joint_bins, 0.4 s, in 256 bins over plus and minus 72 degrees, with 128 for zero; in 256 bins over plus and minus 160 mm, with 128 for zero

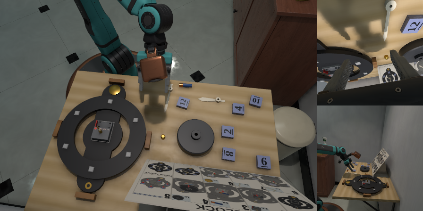R joints 69 -27 133 -32 55 65, 111 -397 81, -28 -50 -82, 87 -49 0, 76. Base. Camera -25 -801 741, 16 44 -88, 92 -40 -3

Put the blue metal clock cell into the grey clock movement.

103 133 124 125 139 150 176 128 128 128
